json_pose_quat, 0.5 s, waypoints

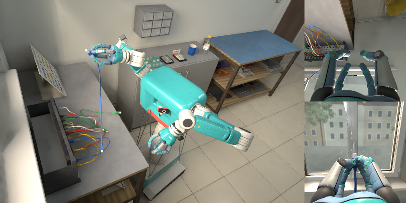R 576 -52 688, 93 -24 28, 1 -73 -68, 2, tips 0 -1 120, 7 0 123, 0 14 122, -16 0 122. L 474 294 325, 54 -21 -82, -30 85 -42, 35, tips 0 24 123, 25 0 123, 0 -24 123, -24 0 123. Base. Camera 994 662 1164, -58 -49 -66, -73 67 14
{"right": {"position": [0.576, -0.052, 0.688], "rotation": [0.212, -0.520, 0.301, -0.771], "gripper": 0.002, "thumb": [0.000, -0.001, 0.120], "index": [0.007, 0.000, 0.123], "middle": [0.000, 0.014, 0.122], "ring": [-0.016, 0.000, 0.122]}, "left": {"position": [0.474, 0.294, 0.325], "rotation": [0.252, -0.209, 0.929, -0.170], "gripper": 0.035, "thumb": [0.000, 0.024, 0.123], "index": [0.025, 0.000, 0.123], "middle": [0.000, -0.024, 0.123], "ring": [-0.024, 0.000, 0.123]}, "base": [0.000, 0.000, 0.000]}

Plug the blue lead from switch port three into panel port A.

{"right": {"position": [0.577, -0.052, 0.688], "gripper": 0.000, "thumb": [0.000, 0.012, 0.110], "index": [-0.020, 0.000, 0.101], "middle": [0.000, -0.011, 0.105], "ring": [0.010, 0.000, 0.105]}, "left": {"position": [0.475, 0.294, 0.325], "gripper": 0.036, "index": [0.024, 0.000, 0.123], "ring": [-0.025, 0.000, 0.123]}, "base": [0.001, 0.000, 0.000]}
